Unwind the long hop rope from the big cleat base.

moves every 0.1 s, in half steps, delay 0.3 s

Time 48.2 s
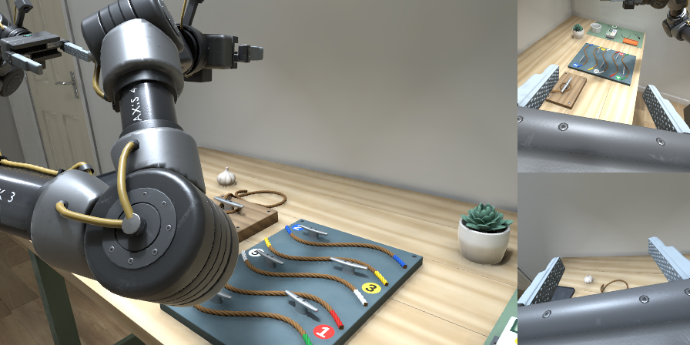C519 R485509440534509594593510465110e477540329 L398510479583533454449511415110e314517557

hold
R498508507497500500500
R493518515491498501488
R488538531485498503500
R483554545478498504489
R477572559471496504500e526476573
R474582566465496506488e527458574
R474588569463496507500e523446572
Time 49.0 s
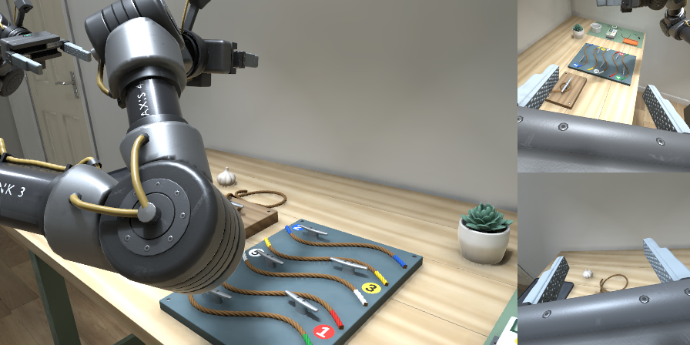C519 R484514444533516593593509466091e478540333 L398510479583533454449511415110e314517557

R474590569463496507489e520446577
R474590566463496507500e516444580
R474592566463494507488e510444582
R476592565463494507500e505446588
R477592564463496507488e500448592
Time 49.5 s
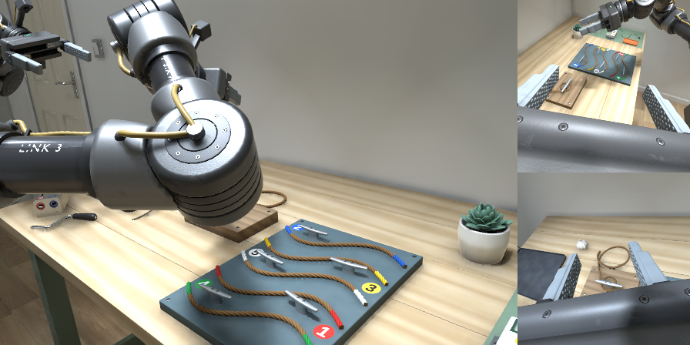C519 R477536462528546585595503467063e485528355 L398510479583533454449511415110e314517557

R480592561463496507500e495460598
R482594560463496507489e488464603
R484598559463496507500e484480606
R487596557462496506500e479494607
R491590551465494506500e476500599
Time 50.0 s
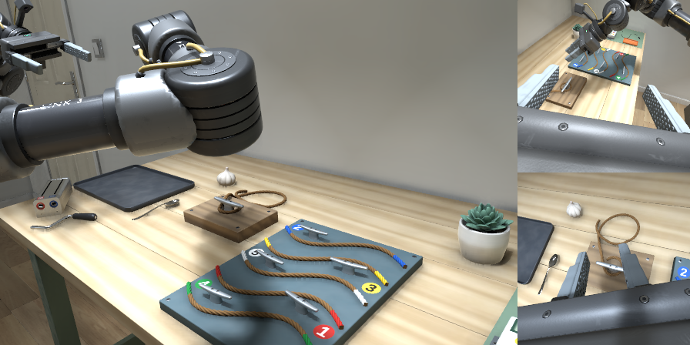C519 R472556476522569569596500471032e485519372 L398510479583533454449511415110e314517557

R495586544468496506500e473496589
R499570533475496503500e474496573
R501552522482498503500
R501530512490498503500
R501514504
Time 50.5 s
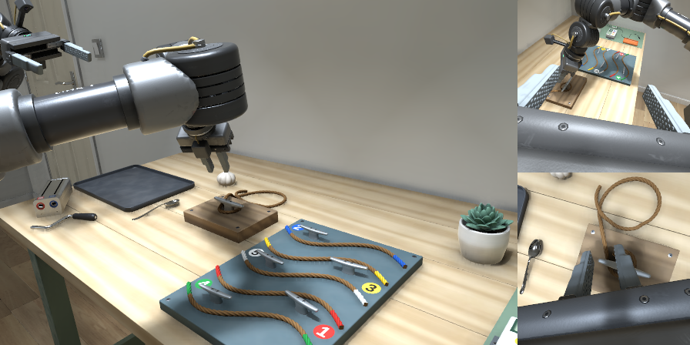C519 R470579489515587547597497475028e480516397 L398510479583533454449511415110e314517557

hold
hold
R500500500
R503510508
R506520518
R507536527
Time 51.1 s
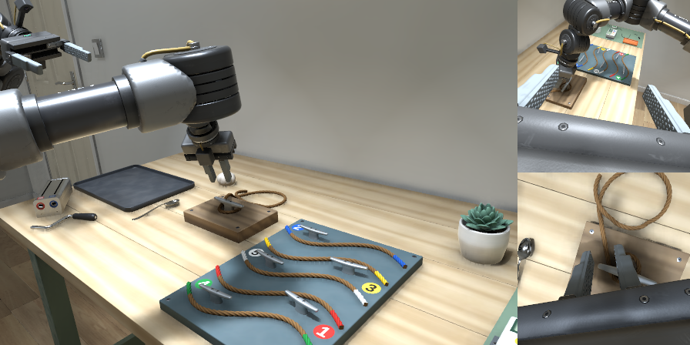C519 R470584491513590541597497476028e478517405 L398510479583533454449511415110e314517557

R508544531499502498500
R508550528
R508546524502502499500
R506538515
R503528508
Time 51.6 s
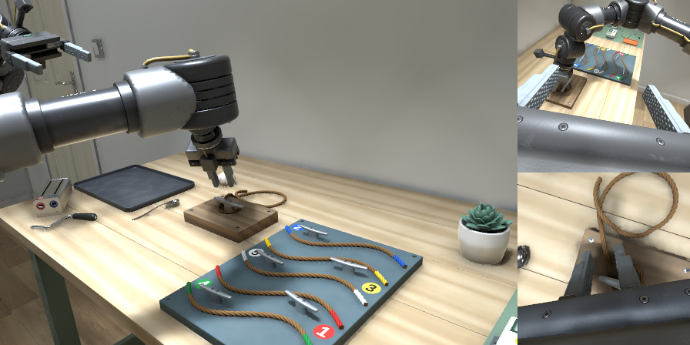C519 R472591496514590541597496476028e476521409 L398510479583533454449511415110e314517557

hold
R500504500
R500500500
R500500500500500500472
hold
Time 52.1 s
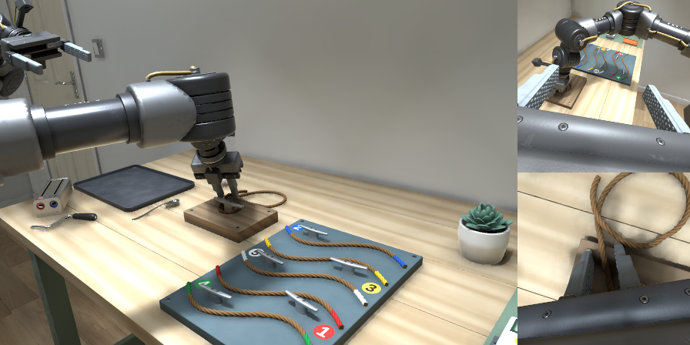C519 R473599499514590541597496475028e475526412 L398510479583533454449511415110e314517557

hold
hold
hold
hold
hold
hold
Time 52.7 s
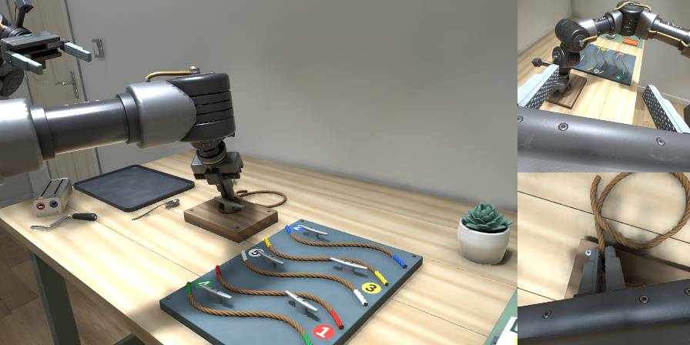C519 R473599499514590541597496475006e475526412 L398510479583533454449511415110e314517557

R485496503500502500500
R469490505500506500500
R448480506500512500500
R432470502500514500500
R422456492500516500500e480454530
R427446482498518501500e476422528
R441432477497518500500e471398524
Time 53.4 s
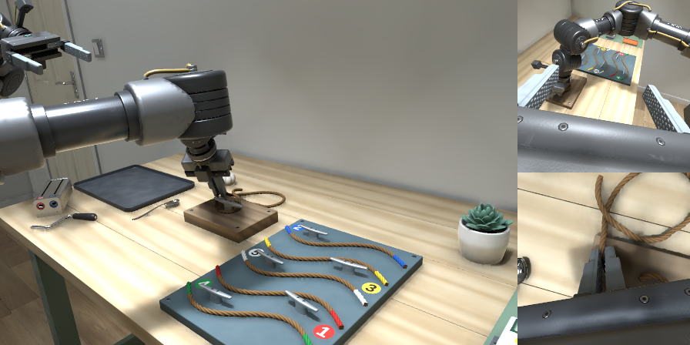C519 R464596500517590541595496469006e473525415 L398510479583533454449511415110e314517557

R457422482498518501500e466390518
R482414496498518501500e461388511
R508412511498518501500e462406508
R527418527498518501500e465434510
R536428533500518500500e471458514
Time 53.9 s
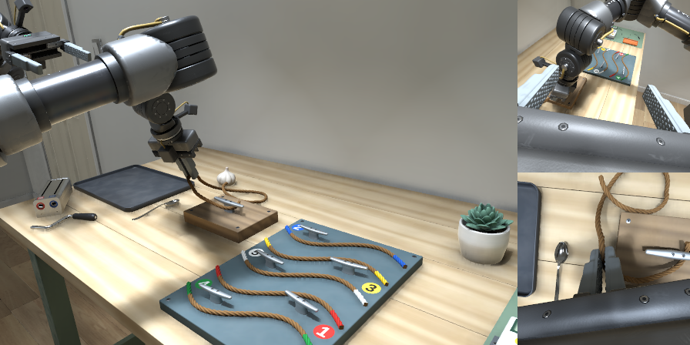C519 R452581497522590538590496456006e467507420 L398510479583533454449511415110e314517557

R535446531500514500500e471462514
R527462523500510500500e473464510
R517480513e482476506
hold
hold
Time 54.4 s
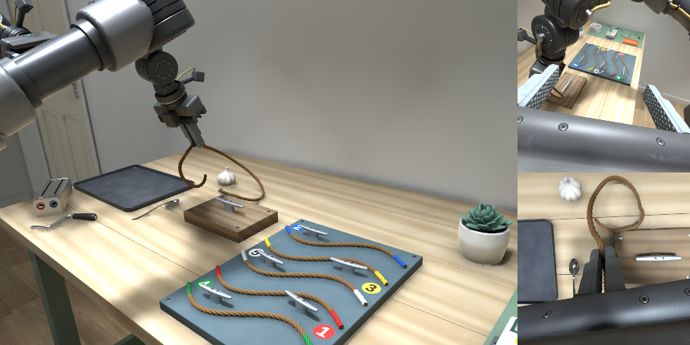C519 R459564503527591533583496444006e458489423 L398510479583533454449511415110e314517557

hold
hold
hold
hold
hold
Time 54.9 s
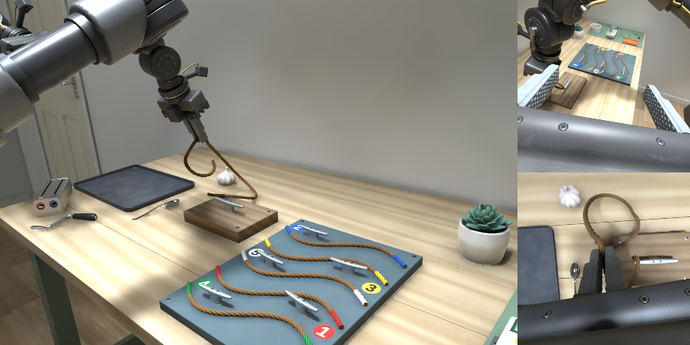C519 R460563504527590533582496443006e457488423 L398510479583533454449511415110e314517557

hold
hold
hold
hold
R513500508
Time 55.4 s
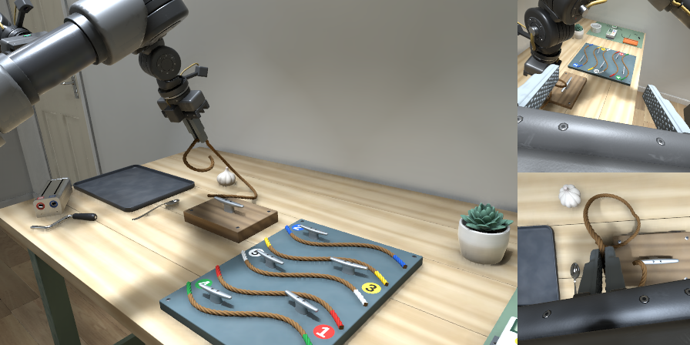C519 R460563504527590533582496443006e457488423 L398510479583533454449511415110e314517557

R531500515503502500500
R554504527503504500500
R576510536506506501500
R589520544506506501500
R596532546507508500500
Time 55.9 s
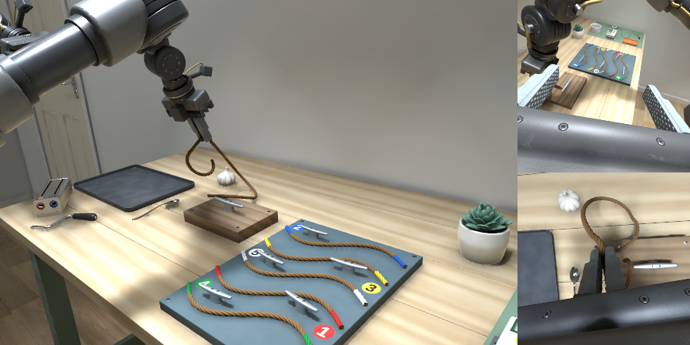C519 R465563506527590534582497442006e457490424 L398510479583533454449511415110e314517557

R593546546507508500500
R589562544507508500500
R576578539508506501500
R565590532507506500500
R549602523507508500500
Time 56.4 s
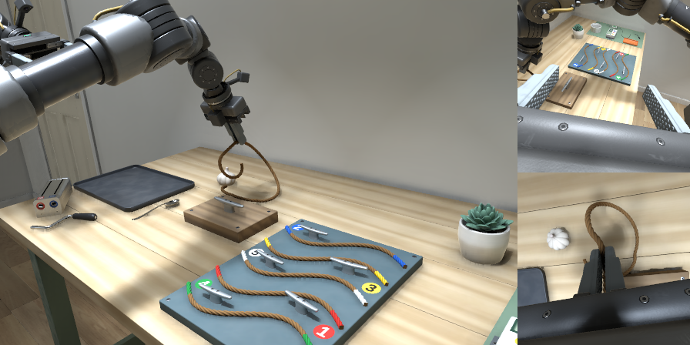C519 R485570516528589536578501438006e456499430 L398510479583533455449511415110e314517557

R533604518506508501500
R521598512506506501500
R513584508506506501500
R505564504
R501544502
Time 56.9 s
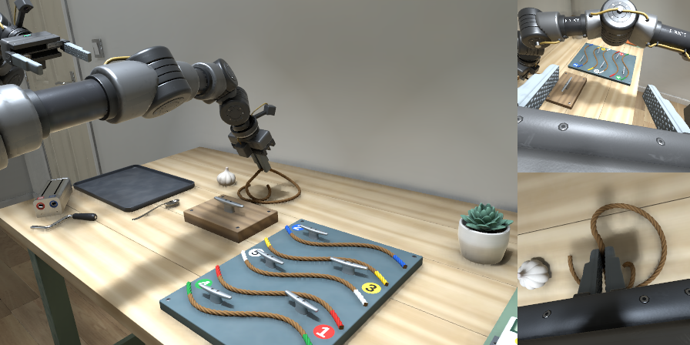C519 R498593522529588539574505433006e452519439 L398510479583533454449511415110e314517557

R501522502502502499500
R500508500
hold
hold
R500500500500500500522
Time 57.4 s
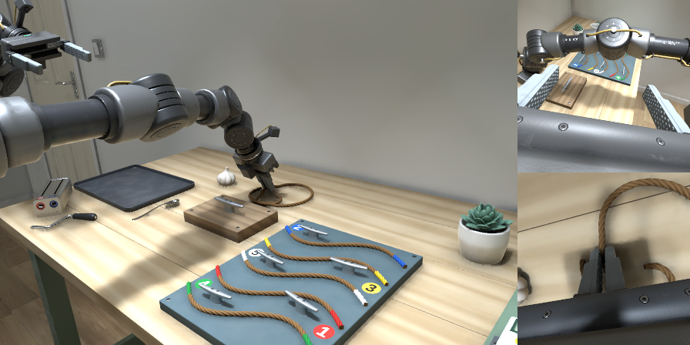C519 R499605523530587540573507432006e450531442 L398510479583533454449511415110e314517557

hold
hold
hold
R499496498500498500500
R496482495499494498500
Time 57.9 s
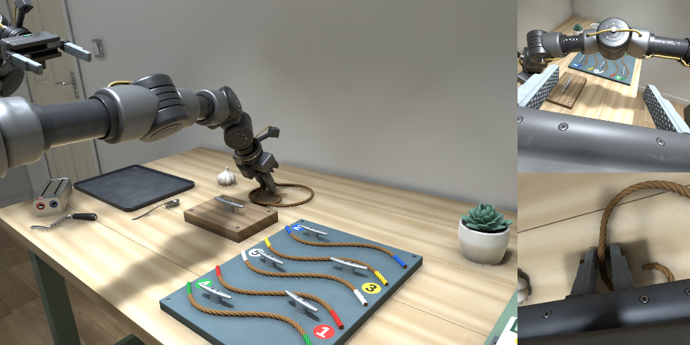C519 R499605523530587540572507431028e450531441 L398510479583533454449511415110e314517557

R496464491496490498500
R489440481495482496500
R479418471494476495520
R469404458492470493500
R461400447490468493540e540394436
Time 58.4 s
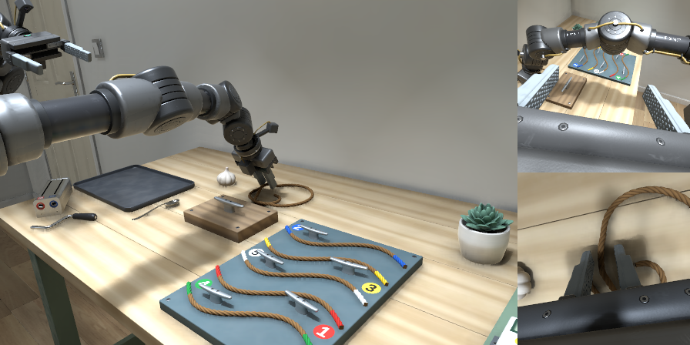C519 R498599522529587540577504436028e454524438 L398510479583533454449511415110e314517557

R458404439487468492532
R454410434487468492539
R453418435488468494500
R457428437491470494530
R465444449492476496500
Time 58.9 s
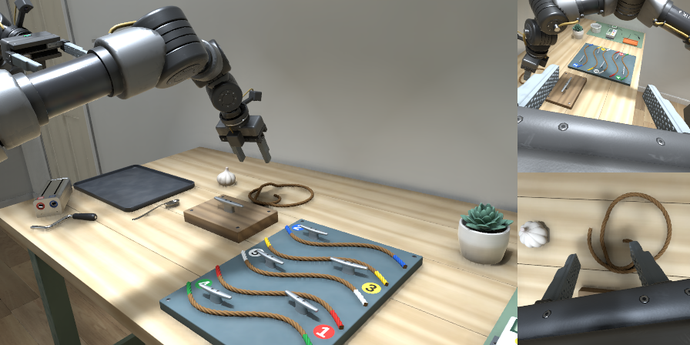C519 R490578511525588540589495455072e463505425 L398510479583533454449511415110e314517557

R476462463493484498500
R486480481
hold
hold
hold
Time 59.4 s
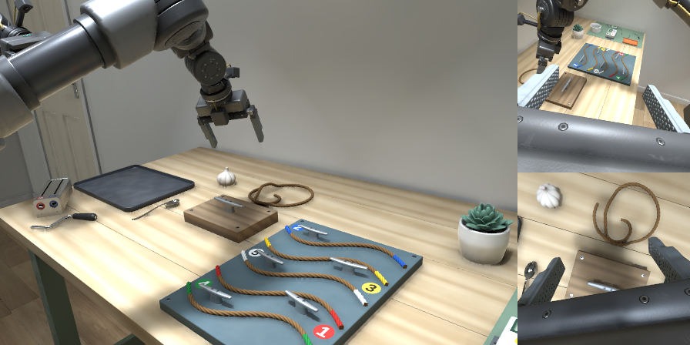C519 R482564499521590539596488474110e466490412 L398510479583533454449511415110e314517557

hold
hold
hold
hold
hold
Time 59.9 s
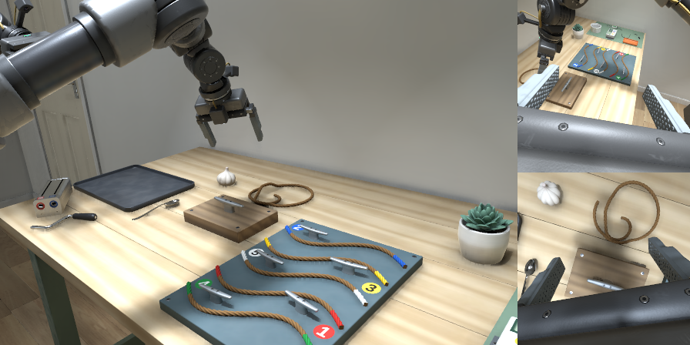C519 R481564498521590539596489475110e466489411 L398510479583533454449511415110e314517557

hold
hold
hold
hold
hold
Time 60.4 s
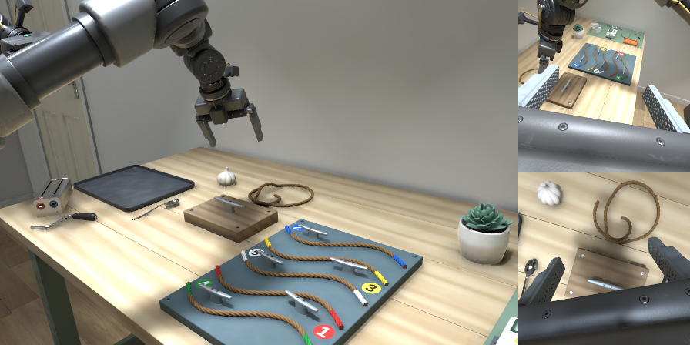C519 R481564498521590539596489475110e466489411 L398510479583533454449511415110e314517557

done
